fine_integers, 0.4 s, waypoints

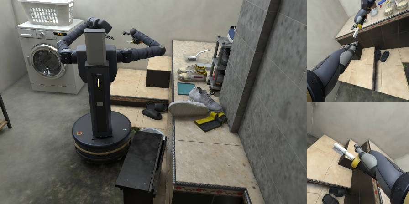R 517 -378 835, 17 -12 -98, 88 -42 21, 0, tips 65 96 78, 21 43 89, 5 38 83, -11 38 78, -29 43 69. L 541 -56 856, -10 -17 -98, -26 96 -14, 30, tips 55 -104 75, 27 -143 97, 4 -153 102, -18 -145 98, -40 -123 85. Base. Camera -1691 -51 1564, 83 -20 -53, -20 -98 6
51747,-37832,83460,24937,15713,1272,0,6508,9631,7794,2106,4320,8859,459,3847,8309,-1114,3760,7799,-2872,4271,6880,54110,-5603,85628,3850,-29861,2329,2955,5506,-10370,7456,2652,-14338,9695,439,-15312,10208,-1787,-14514,9755,-3981,-12265,8504,0,0,0

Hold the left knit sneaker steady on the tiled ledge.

51706,-37774,83437,24933,15712,1274,0,6415,9540,8005,2113,4197,8247,463,3833,7591,-1113,3741,7276,-2877,4177,6711,54103,-5599,85631,3851,-29861,2329,2955,5576,-10381,7466,2661,-14306,9725,404,-15227,10266,-1782,-14519,9752,-3980,-12275,8494,-220,1,-47
